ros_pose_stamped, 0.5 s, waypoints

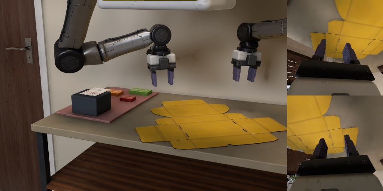R 530 -51 158, -5 5 -100, 69 -72 -7, 50. L 306 181 158, 4 -5 -100, 70 -71 7, 50. Base. Camera -752 -427 451, 80 53 -27, 55 -84 0
right_pose: {position: {x: 0.5302, y: -0.0514, z: 0.1582}, orientation: {x: -0.927, y: -0.373, z: 0.013, w: 0.033}}
right_gripper: {position: 0.0503}
left_pose: {position: {x: 0.3055, y: 0.1806, z: 0.1580}, orientation: {x: 0.926, y: 0.377, z: 0.012, w: 0.031}}
left_gripper: {position: 0.0497}
base: {forward: 0.0000, left: 0.0000, turn_left: 0.000}

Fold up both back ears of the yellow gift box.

right_pose: {position: {x: 0.5211, y: -0.0506, z: 0.0423}, orientation: {x: -0.925, y: -0.377, z: 0.013, w: 0.033}}
left_pose: {position: {x: 0.2963, y: 0.1780, z: 0.0418}, orientation: {x: 0.926, y: 0.376, z: 0.012, w: 0.031}}
base: {forward: 0.0000, left: -0.0001, turn_left: 0.001}
